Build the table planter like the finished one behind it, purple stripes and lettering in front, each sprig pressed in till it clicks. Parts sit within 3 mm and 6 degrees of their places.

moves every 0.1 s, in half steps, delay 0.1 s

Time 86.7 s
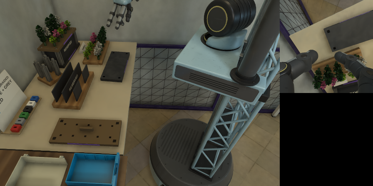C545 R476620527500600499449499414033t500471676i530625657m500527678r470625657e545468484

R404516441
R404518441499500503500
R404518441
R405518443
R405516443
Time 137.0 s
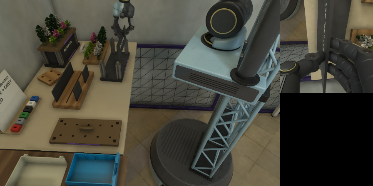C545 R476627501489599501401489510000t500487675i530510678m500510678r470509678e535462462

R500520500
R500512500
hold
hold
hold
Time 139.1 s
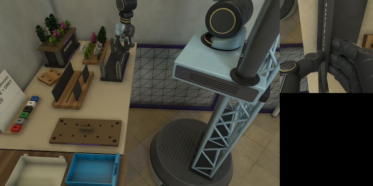C545 R476654501488599501401488510000t500486675i530511678m500510678r470510678e519478478

hold
Rt500500499i500501500m500501500r500501500
Rt500499500i500501500m500501500r500501500
R500498500t500495500i500506500m500505500r500506500
R500482500t500492500i500508499m500508499r500508499
R500462500i500506500r500507500
R490446493t500497500i500503500m500504500
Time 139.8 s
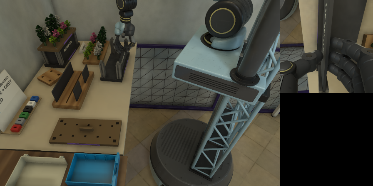C545 R476652501489599501401489510013t500480675i530518678m500516678r470516678e520477477

R479440483
R454450465t500501500
R434466448499500498500
R420486437
R416498432
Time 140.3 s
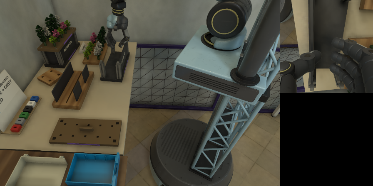C545 R465639493489599500401489510018t500478675i530519678m500519678r470519678e522470464

R418506431501500497500e443518440
R418506431e443522440
R416508432e450524445
R417508436500500500500e452526451
R417506436
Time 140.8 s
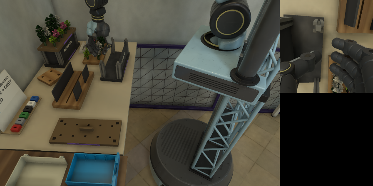C545 R443641475491600501401491510017t500478675i530519678m500519678r470519678e508474449

R416506432500500500500
R418508433
R418506433500498500500
R418508433499498498500
R417508434
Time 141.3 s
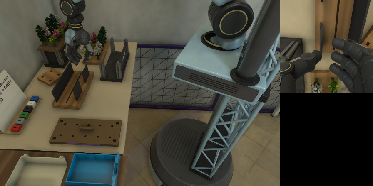C545 R420643457492600501401492509017t500478675i530519678m500519678r470519678e496482436

R417510436500500500500
R422510436
R436514447500500500500
R453518462
R474514481
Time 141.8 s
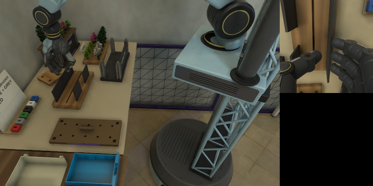C545 R400646442494600501401494509017t500478675i530519678m500519678r470519678e485494426

hold
R500498500
hold
hold
hold
R501520502
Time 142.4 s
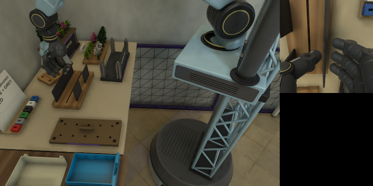C545 R398647440493600501401493509017t500478675i530519678m500519678r470519678e483496424

R499542503i500498500m500498500r500498500
R499552503t500504501i500495500m500494500r500495500
R501542502r500495500
R502522499t500504500i500495500m500494500r500495500
Rt500505500i500495500m500494500r500495500
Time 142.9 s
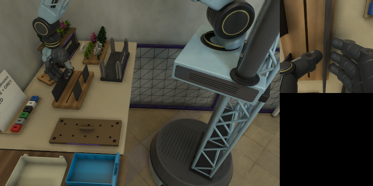C545 R398656440493600501401493509011t500481676i530516678m500515678r470515678e479502425

Rt500506500i500495500m500494500r500495500
Ri500495500m500494500r500494500
Rt500501500i500498500m500498499r500498500
R501500502t500507496i500497498m500495497r500496498
Rt500514493i500494497m500492496r500493496
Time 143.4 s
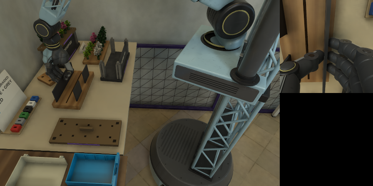C545 R398657440493600501401493509002t500484677i530510679m500510679r470510679e479502425

Rt500519490i500491495m500489495r500491495
R500488500t500518491i500491496
R500468500r500491496e513482490
R503450503
R512440508
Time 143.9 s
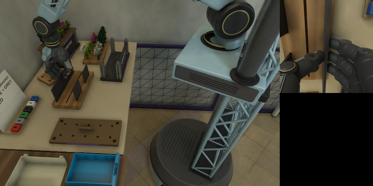C545 R398653440493600501401493509000t500486675i530510677m500509678r470509678e480501424

R527436523
R546436541500502500500
R562440552
R569444557
R570448559499502498500
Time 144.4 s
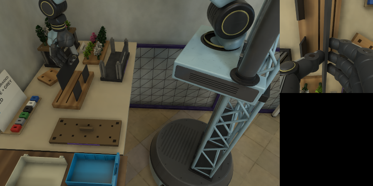C545 R409637449492600501401492510000t500486675i530510677m500509678r470509678e491487428

R570450559
R570452561
R570452561
R572454560501502497500
R573460562
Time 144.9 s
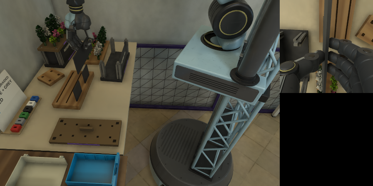C545 R428624465492600501401492511000t500486675i530510677m500509678r470509678e507473436

R563476553
R546500541
R526512524
hold
R503500501
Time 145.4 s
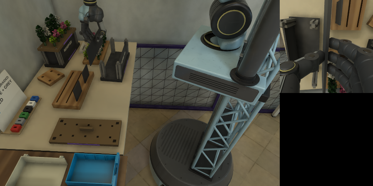C545 R440622476493600501401493512000t500486675i530510677m500509678r470509678e516467442

hold
hold
R510502518
R521502537498502501500
R527500552
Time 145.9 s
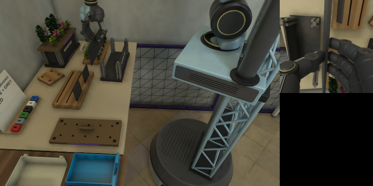C545 R442622478494600501401494512000t500486675i530510677m500509678r470509678e516467442

R529500555499500503500e510496524
R530500554e510498524
R530502554
R525506548
R518510536
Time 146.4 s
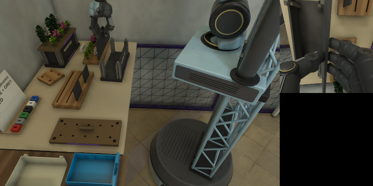C545 R450622492492600500401492513000t500486675i530510677m500509678r470509678e519467450

R510514518
R504518505
R502520499
R500520500
R500520500
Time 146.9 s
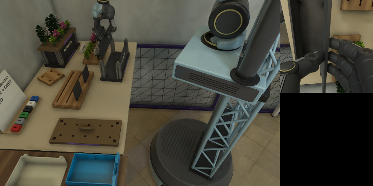C545 R452627495492600500401492512000t500486675i530510677m500509678r470509678e518468453

R500520500
R500514500
hold
hold
hold
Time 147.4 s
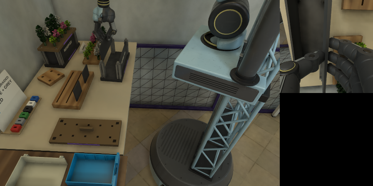C545 R451631496492600500401492512000t500486675i530510677m500509678r470509678e515470455

R500516500
R500536500
R500552500
R502560499
R502562499
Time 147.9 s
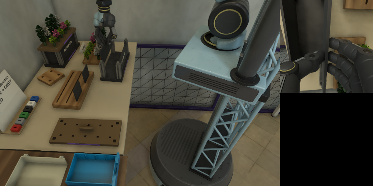C545 R451639496493600500401493513000t500486675i530510677m500509678r470509678e512474457

R500560500
R500548500501500502500
R501536497
R502526499
R500518500t500517492m500488495
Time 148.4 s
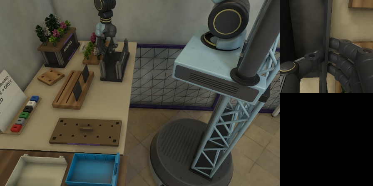C545 R452652495492600500401492512000t500486675i530510677m500509678r470509678e504482463

R500510500
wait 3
Rt500509497i500496499m500494498r500495499
R500500500t500499500i500499500m500499500r500499500
Ri500501500m500501500r500501500
hold
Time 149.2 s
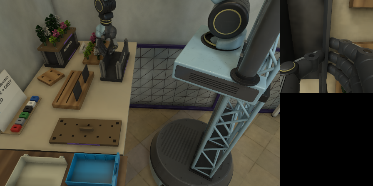C545 R451654495492600501401492512002t500485676i530510678m500510678r470510678e503483464

Rt500500499i500501499m500501499r500501499
Rt500499500i500501500m500501500r500501500
R502498499t500495500i500506500m500506500r500506500
R502484499t500493500i500507500m500509500r500508500
R501468502m500507500
R501454502t500498500
R500448500
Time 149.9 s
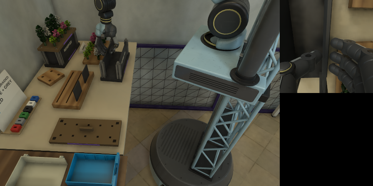C545 R452651495492600501401492513016t500479675i530517677m500518678r470518678e505481463

R500452500i500501501
R500460500
R500476500
hold
hold
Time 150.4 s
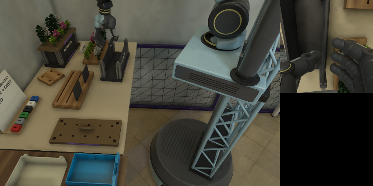C545 R452639495492600501401492512017t500479675i530519678m500519678r470519678e511475459

hold
R500500500t500500501r500500501
Rt500492504i500513504m500508503r500512504
Rt500473507i500537507m500530506r500540506
Rt500445505i500582493m500554504r500574497
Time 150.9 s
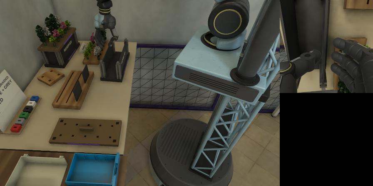C545 R452640495492600500401492512025t500475678i530525681m500523680r470525680e511475459

Rt500438498i500587479m500558498r500582482
Rt500455495i500565474m500544494r500558480
Rt500475494i500531480r500529485
Rt500486495i500513489r500515490
Rr500511492
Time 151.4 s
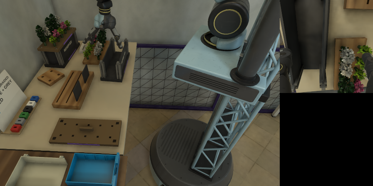C545 R452640495492600500401492513152t500413679i530620661m500589679r470614666e511475459

R499500498t500498498m500500499r500510492
R490502482t500504499m500496499r500506495
R481504460t500508499m500493499
R474504446t500509499m500491499
R472504440t500510499m500490500e479504457
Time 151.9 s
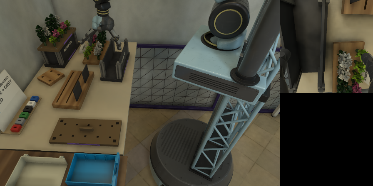C545 R449640490492600500401492513146t500414676i530624657m500584678r470624657e510475456

R470506441500498500500t500509500m500490500
R469506439t500508500m500489500
R470506441t500506500m500489500
R472506440t500506500m500489500
R472506440499498498500t500506499m500489500
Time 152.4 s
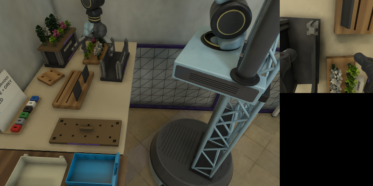C545 R441642474492600501401492512118t500426676i530624657m500567678r470624657e504476446

R470506441t500507499m500488500
R468506442t500508500m500488500
R468506442t500509500m500488500
R465508445t500509500m500488500
R461512451500498500500t500509500m500488500
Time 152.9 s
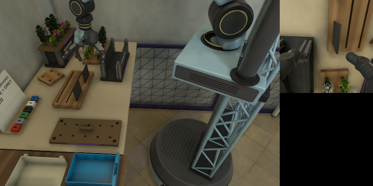C545 R432643459493600500401493511090t500436676i530624657m500550678r470624657e500479436

R463516475t500509500m500488500
R468518501t500510500m500489500
R481512512t500510500m500489500
Rt500510500m500488500
R500498500t500510500m500488500
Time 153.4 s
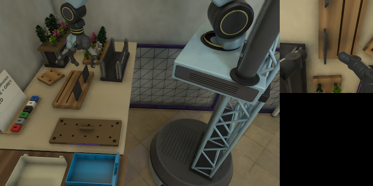C545 R424647455494600500401494510061t500449676i530624657m500533678r470624657e494484433

Rt500511500m500488500
Rt500512500m500495500
R500500500t500512500m500495500
Rt500512500
Rt500512500
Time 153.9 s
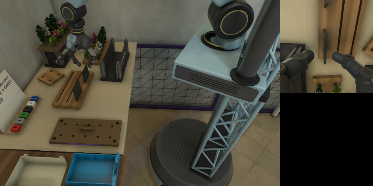C545 R424647455493600500401493510033t500464676i530624657m500521678r470624657e494484433

Rt500513500
Rt500504499i500499501m500493498r500499501
Rt500501500i500501500m500499500r500501500
Rt500502500m500501500
Rt500503499i500500501m500498499r500499500
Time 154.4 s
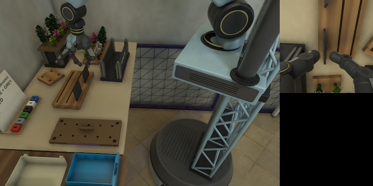C545 R424647455493600500401493510018t500475676i530625657m500516677r470625657e494484433

Rt500509497i500495505m500488495r500496503
Rt500502500i500499500m500502501r500501499
Rt500502500i500500499m500499500r500504497
R500502500t500499502i500503497m500508503r500503497
R500520500r500504496
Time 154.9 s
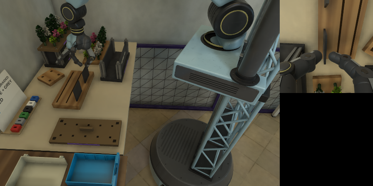C545 R424647455493600500401493510012t500479675i530623658m500515677r470622659e494484433

R503542501502500499500m500501501
R503552501t500503500m500496500
R500546500t500506500
R501526502m500495500
Rt500505500m500496500
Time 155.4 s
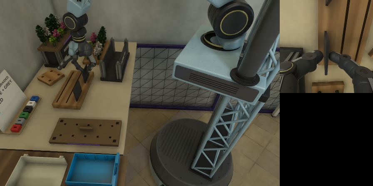C545 R425657455494600501401494510008t500482676i530625657m500514678r470625657e489490434

Rt500506500m500496501
Rt500506500m500495500
Rt500503499i500499501m500495498r500499501
R500500500t500509495i500495505m500484492r500495505
R500498500t500515492i500493506m500474486r500493506
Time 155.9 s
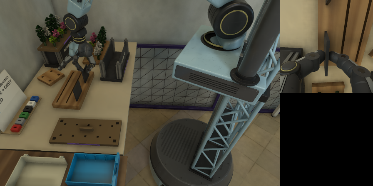C545 R425657455493600501401493510002t500486677i530624657m500511679r470624657e488491434

R500480500t500518490i500493506m500472484r500493506
R501458502t500518491i500492506m500472485r500492506
R500438509i500492506r500492506
R499430522500502500500i500492506r500492506e534462494
R503422542500510500500i500492505r500492505
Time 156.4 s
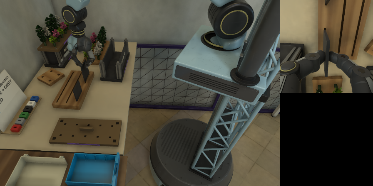C545 R424648457493600501401493510000t500488675i530613666m500510678r470613666e492486434

R512418558500520500500i500492505r500492505
R526424574500532500500i500493504r500493504
R536438582500544500500i500493504r500493504
R547458587500554500500
R555472591500560500500t500517492i500495502r500495502
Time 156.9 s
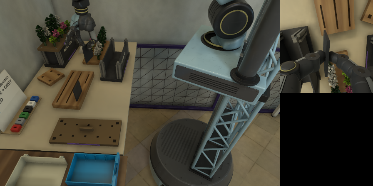C545 R431629474493600503408492538000t500488675i530602673m500510678r470602673e504475435

R562482591499562498500
R563486590499562498500i500496501r500497501
R563486590502564499500i500496502r500496502
R563486590502564499500e502500504
R563488590500564500500e497504508
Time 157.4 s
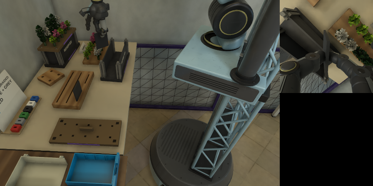C545 R447624499496600506444492583000t500488675i530596676m500510678r470596676e508472439

R562488591500564500500
R562490593502564499500
R561492589502562499500
R551500572501552497500
R538506553499538498500
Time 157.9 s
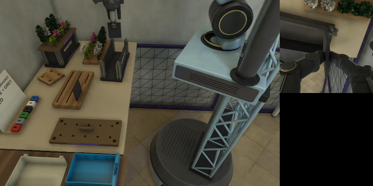C545 R464622522499600507500493600000t500488675i530595677m500510678r470595677e507474443

R521506528500520500500
R507502510
R500500500502500499500
hold
hold
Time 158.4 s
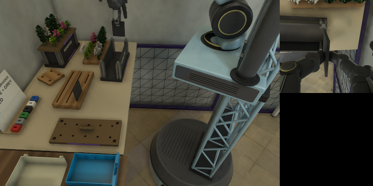C545 R468623528501600507513493599000t500488675i530595677m500510678r470594677e505476446

R499504498502500499500
R498512495
R496518495502500499500
R499518498
R500518500
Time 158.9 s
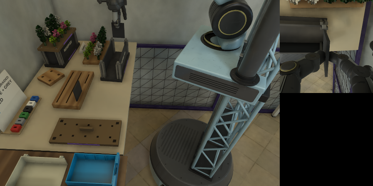C545 R467625527502600509513491599000t500488675i530595677m500510678r470594677e504477445

R500520500
R500522500
R502520499
R503512501
hold
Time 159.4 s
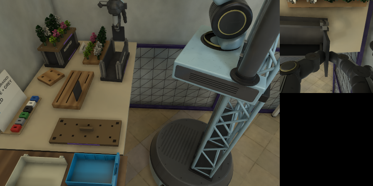C545 R467631527502600509513491599000t500488675i530595677m500510678r470594677e501479447

R500500500
hold
R500502500
R500518500m500471484
R500534500
R500552500
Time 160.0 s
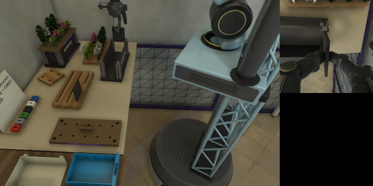C545 R467633527501600509513491599000t500488675i530595677m500510678r470594677e501480448

R500560500
R502562499
R502558499
R502550499
R500538500
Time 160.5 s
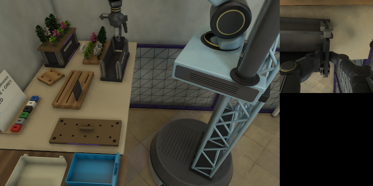C545 R468649527502600509513491599000t500488675i530595677m500510678r470594677e495488454

R500526500e489518509
R502518499e491514504
R500510500
hold
hold
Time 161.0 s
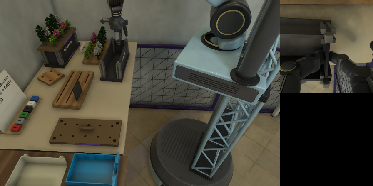C545 R468654527501600509513491599000t500488675i530595677m500510677r470594677e492492456

R500504500t500508496m500485493
R500502500t500499500m500499500
Rm500501500
hold
Rt500499500
Rm500500499
R500496500t500495500i500502499m500504500r500502499
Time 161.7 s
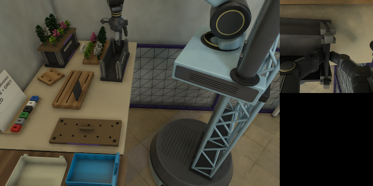C545 R468654527502600509513491599003t500486675i530595677m500512678r470594677e492492457

R502480499t500492500i500516492m500507500r500516491
R501458497i500522487m500507500r500520488
R493446479500492500500t500496500i500520487m500504500r500520488
R481448456500482500500i500515489r500514490
R469462429500470500500i500510492r500511492
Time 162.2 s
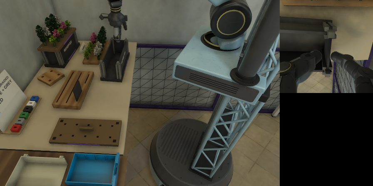C545 R467645524501600509509491599017t500478675i530616664m500519678r470616664e495487453

R462478408499460498500r500507494
R458488398499456498500i500503497
R454494396499456498500i500502498r500502498
R457496397498456501500
R457496397498456501500
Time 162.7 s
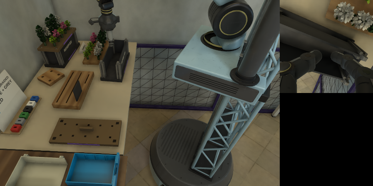C545 R456641499498600509472491596017t500478675i530624657m500519678r470624658e500480440

R458494398498456501500
R457496397499456498500e504492455
R457496397499456498500e500496456
R456496395498456501500e502496460
R457496397498456501500e504496465
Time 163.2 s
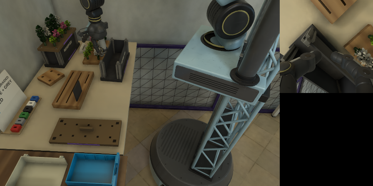C545 R444640471496600507435492576017t500478675i530624657m500519678r470624657e502477428

R458496398498456501500e501498467
R457496397500456500500e499500468
R457496397500456500500e498502470
R458496398497456499500e496508471
R458500398497456499500e492510471
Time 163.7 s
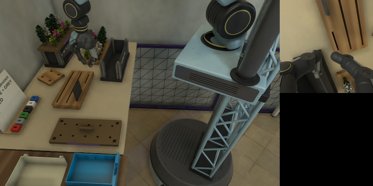C545 R432639444494600504410492543017t500478675i530624657m500519678r470624657e502477419

R459512400500458500500
R461526406500460500500
R470538432498470501500
R484546463498484501500
R494530487498494501500
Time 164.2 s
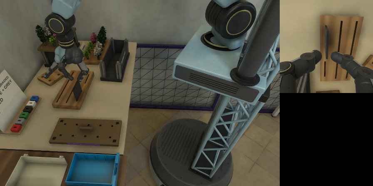C545 R422645421494600502401493511017t500478675i530624657m500519678r470624657e496482411

R498512496
R500500500
hold
R501502502
R499518503
